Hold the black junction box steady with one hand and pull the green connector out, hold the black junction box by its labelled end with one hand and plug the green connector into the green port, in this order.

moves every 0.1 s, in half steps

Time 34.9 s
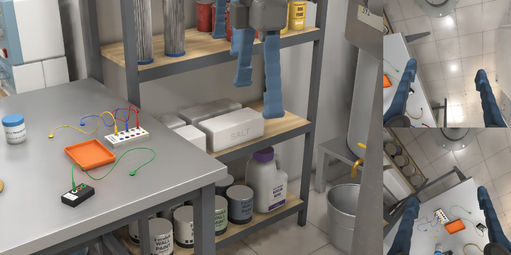C526 R518581527500600500524500403124e518537607 L523578438500600500524500403124e573529372

R500500500500500500460 L500500500500500500460
R493502497500506500460 L493502500500490500460
R483504490500514500460 L479502502500474500460
R465512480500528500460 L459506504500450500500
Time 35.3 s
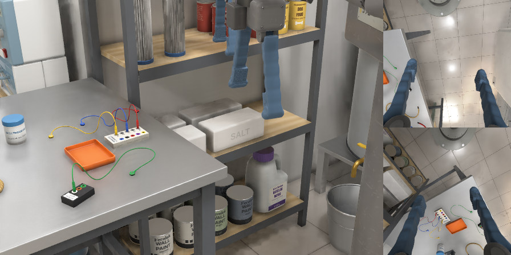C526 R516581526500600500519500402082e518537607 L521578438500600500533500406117e572529373

R448518470498542501463 L438510505501424502500
R435526462497554502500 L421516508499404503460
R428532457493562504500 L412518509499392503462
R424536455491564504500e490548463 L409522508499386503500
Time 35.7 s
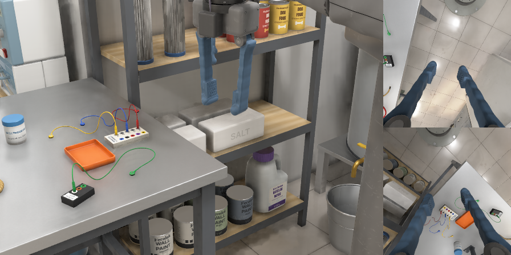C526 R505586519499600498487498401058e516540601 L508581439500600500579500438046e565531378

R424538455489566505500e492556467 L409524508501384504500
R426540456486566505500 L409526508502382503500
R426542456485566506500 L407528509502382503500e448542547
R426544456480566506500e501550480 L407530509502382503500e450544551
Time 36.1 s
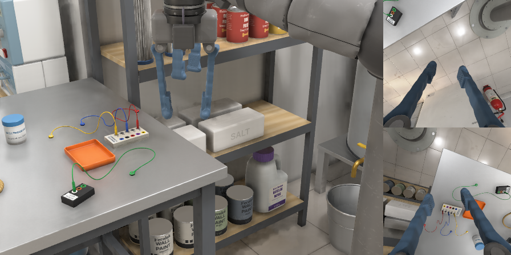C526 R492593511495600492450491414058e515550595 L492585440499600500600501504046e555537385

R426546456478564507500e504548485 L410534510501384504500e452546554
R426546456474564508500e506546491 L413536511501384504500e457532554
R428548454470564506500e508546494 L414538512501384504500e458524555
R430548453466564504500e512554497 L413540511501384504500e460516556
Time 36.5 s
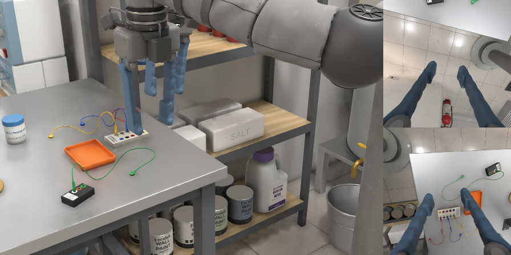C526 R480601504487597481422478442058e515557592 L477591442498600500573501568046e547543395

R431550455463564503500e514556500 L416544511502384503500e460516558
R431550455461562502500e519566499 L417548513503384505500e463514559
R431552455458562502500e525576498 L420550513503382505500e463514563
R433552454452560501500e529578500 L422554517503382505500e465514567
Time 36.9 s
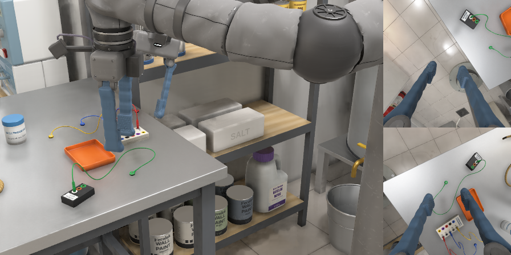C526 R468610496477591466407469480058e518568591 L463599445497600500512500599046e540545406

R433552454448558499500 L425558517503382505500e466518571
R433552454445556496500 L430564518503384505500e468522575
R434552453442554496500 L436568519503384505500e472526580
R436554452436552495500 L444574521503384505500e476530579
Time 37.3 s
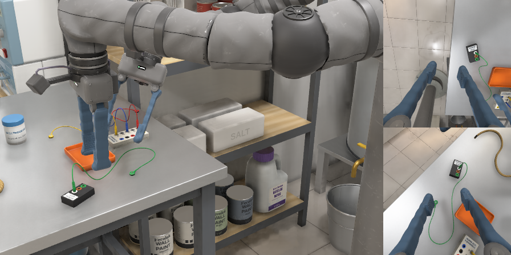C526 R456619487466578448406473522058e524583589 L451611448496600500445498583046e534548420

R436552452433550494500 L454578524503384505500e481530578
R444550456435544493500 L465576524503392505500
R451542463442536493500 L476570521503406505500
R464534471452526494500 L487554516503428505500
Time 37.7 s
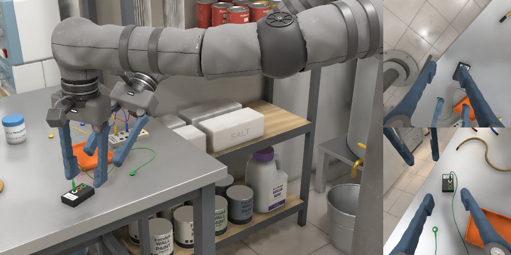C526 R447628480455559433414492550058e536600581 L445623452495600499406495535046e531553433

R472524480463518496500 L493540512502448503500
R482514488477512498500 L497524507501468502500e500506507
hold
hold
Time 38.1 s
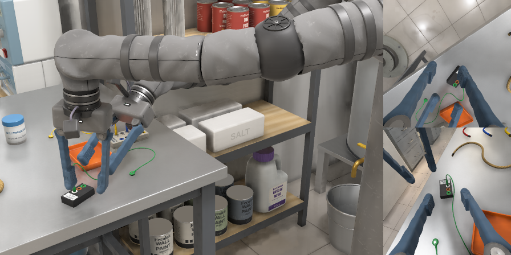C526 R444630478451551429417500556058e540606576 L445627453494600499402494517046e530555436

hold
hold
R490506482
R480512463
R471522447
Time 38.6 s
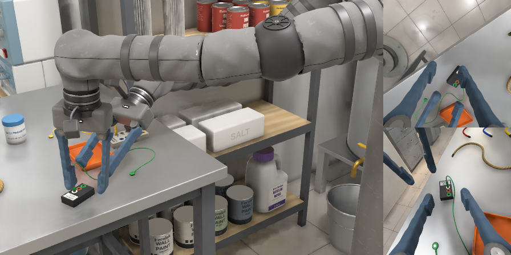C526 R443631475451550429418500557058e540605573 L445627453494600499402494517046e530555436

R471526447498500501492
R478528460
R486528476
R492522488
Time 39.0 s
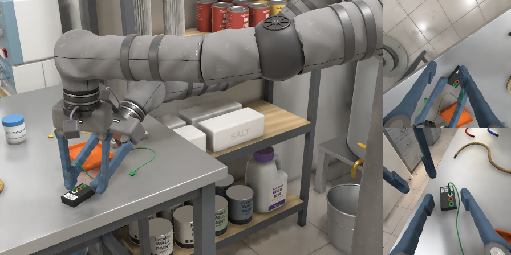C526 R439636468451550428417500556053e537603564 L445627453494600499402494517046e530555436

R497516495
R499510498
hold
hold
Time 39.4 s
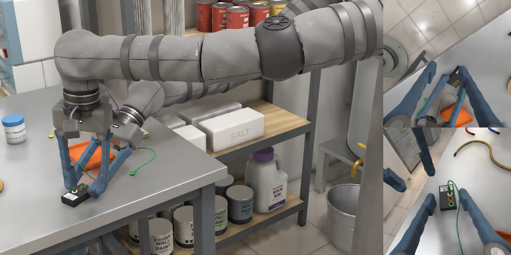C526 R438638467451550428418500557050e537603563 L445627453494600499402494517046e530555436

R500500500500500500476
hold
hold
hold
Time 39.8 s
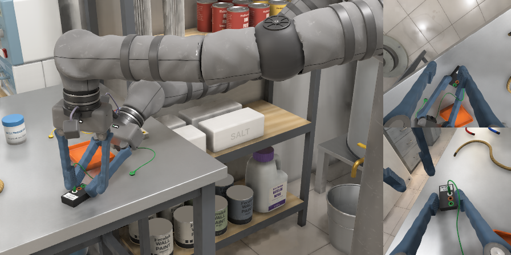C526 R438638467451550428417500557034e537603563 L445627453494600499402494517046e530555436

hold
hold
R500500500500500500492
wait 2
R506500501500494500500
R510498500500488500500
R517498500502476499500
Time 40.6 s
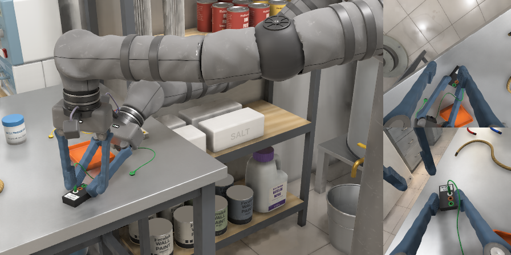C526 R439638467453550427416500554034e537602564 L445627453494600499402494517046e530555436

R526498499502468499500
R531498499500460500500
R535500498500458500500
R532498500500460500500
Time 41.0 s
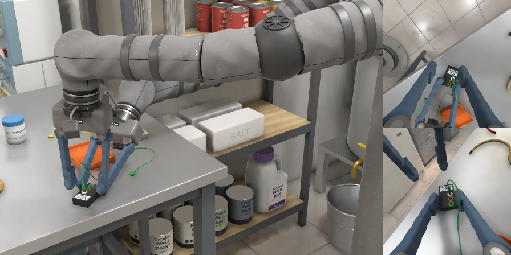C526 R444638467469550419407500536034e533598566 L445627453494600499402494517046e530555436

R529498500500464500500
R522500500500472500500
R514502500500482500500
R507500500499490498500
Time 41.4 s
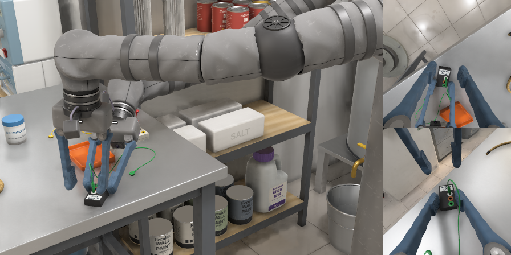C526 R448638467484550415402500519034e529594565 L445627453494600499402494517046e530555436

hold
hold
hold
R500500500501500502520 L503510508
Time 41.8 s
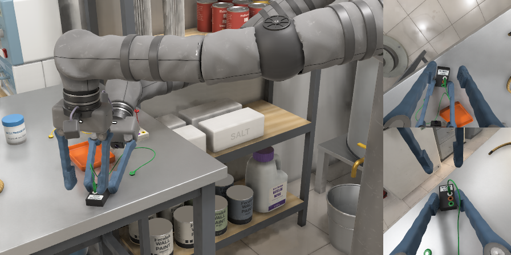C526 R448638467486550414401501517034e529593564 L445627453494600499402494517046e530555436

L504522517501500497500
L508536523
R501500502 L507544524
R502494511 L507548517499500498500
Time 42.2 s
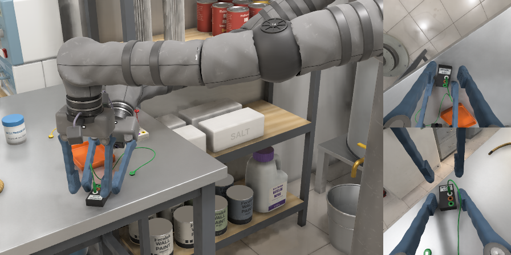C526 R448638467486550415401500517054e529593564 L446633456495600499402495517046e530557439

R503488522 L503546512
R502478539497506499500 L501538509
R506472549497510499500 L501528502500500500471
R511472548496520501500
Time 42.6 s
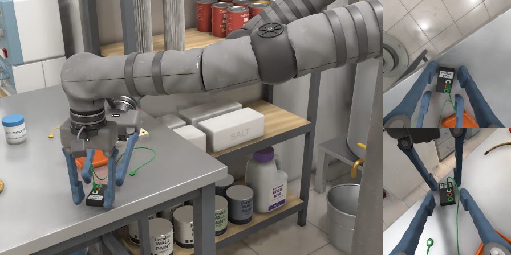C526 R449635472483550415402500519054e531596572 L447640458496600499402496517046e530560445

R512472540493530504477e552552566 L499506498
R519476521491536504500
R521478505489538505462
R517482486489536505500
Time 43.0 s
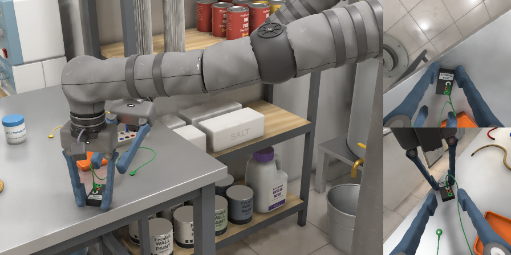C526 R452630477466546418407499538033e540605581 L446640458496600499402496517033e530560446

R511486473491536504500 L500502500
R503490464491538504500 L500504500
R493492464491538504500 L500508500
R485500471491532504500
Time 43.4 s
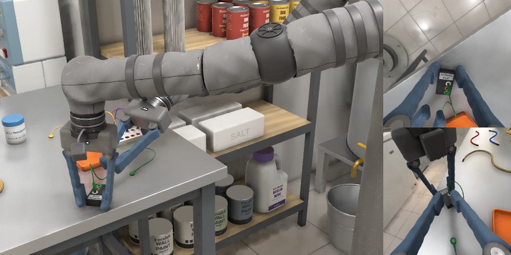C526 R453628472448540425418500557016e549613576 L446640458496600499402496517033e530560446

R481504479493522504500
R485508488497512502500
hold
hold
